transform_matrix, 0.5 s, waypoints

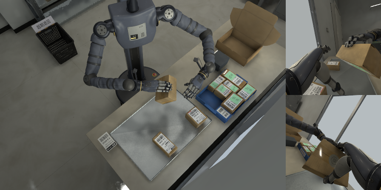R 520 39 255, 15 66 -73, 33 66 67, 96, tips 14 -15 121, 21 111 121, 4 110 123, -13 110 120, -28 105 102. L 571 164 236, 5 -76 -65, -71 43 -56, 96, tips 15 31 111, 21 -124 112, 4 -125 113, -12 -126 109, -29 -121 89. Base. Camera 1145 -237 1426, -46 11 -88, 30 95 -4
right matrix: -0.931 0.334 0.149 0.520 0.345 0.664 0.663 0.039 0.123 0.669 -0.733 0.255; gripper: 0.096; thumb: 0.014 -0.015 0.121; index: 0.021 0.111 0.121; middle: 0.004 0.110 0.123; ring: -0.013 0.110 0.120; little: -0.028 0.105 0.102
left matrix: -0.700 -0.712 0.052 0.571 -0.493 0.429 -0.757 0.164 0.516 -0.556 -0.652 0.236; gripper: 0.096; thumb: 0.015 0.031 0.111; index: 0.021 -0.124 0.112; middle: 0.004 -0.125 0.113; ring: -0.012 -0.126 0.109; little: -0.029 -0.121 0.089
base: 0.000 0.000 0.000

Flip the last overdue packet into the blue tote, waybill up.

right matrix: -0.984 0.178 -0.010 0.511 0.082 0.505 0.859 0.016 0.158 0.845 -0.512 0.294; thumb: 0.013 0.000 0.123; index: 0.021 0.098 0.124; middle: 0.004 0.104 0.124; ring: -0.013 0.103 0.122; little: -0.028 0.106 0.102
left matrix: -0.843 -0.523 0.125 0.525 -0.327 0.312 -0.892 0.111 0.428 -0.793 -0.434 0.287; little: -0.029 -0.121 0.088
base: 0.000 0.000 -0.001
